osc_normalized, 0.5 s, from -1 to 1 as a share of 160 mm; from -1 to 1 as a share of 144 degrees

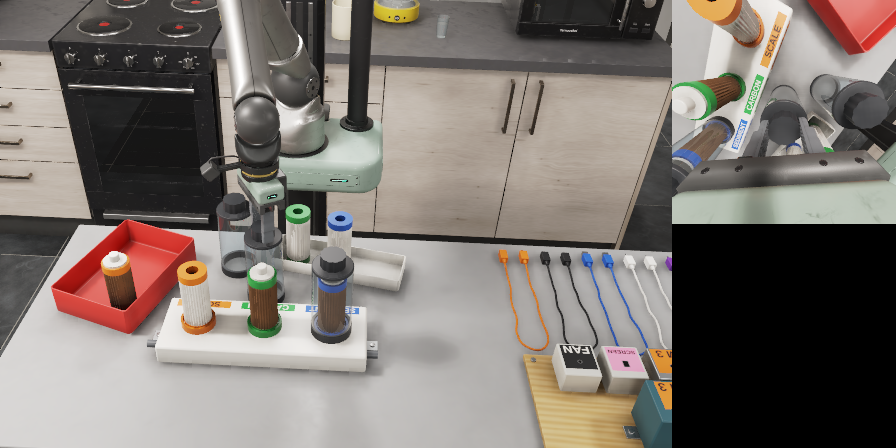R 529 -10 167, 0 0 -100, -87 -50 0, 41. Base. Camera 1514 161 911, -81 -3 -59, -5 100 2

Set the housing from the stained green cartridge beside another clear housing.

[0.000, 0.002, -0.007, 0.000, -0.001, -0.001, -0.31, 0.000, 0.000, 0.000]
